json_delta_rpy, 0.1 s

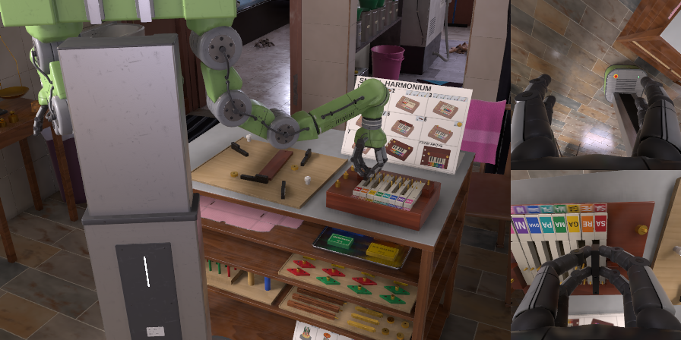R 226 -639 897, -3 2 -100, 53 85 0, 6, tips 19 -12 146, 18 11 146, -18 10 146, -18 -12 146. L 398 348 1011, 0 0 -100, 0 -100 0, 126, tips 18 74 147, 18 -74 147, -18 -74 147, -18 74 147. Base. Camera -1350 -281 1715, 89 0 -45, -2 -100 -4

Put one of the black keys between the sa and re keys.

{"right": {"position": {"x": 0.2, "y": -0.9, "z": -4.0}, "rotation": {"roll": 0.0, "pitch": 0.0, "yaw": 0.5}, "grip": 0.00}}
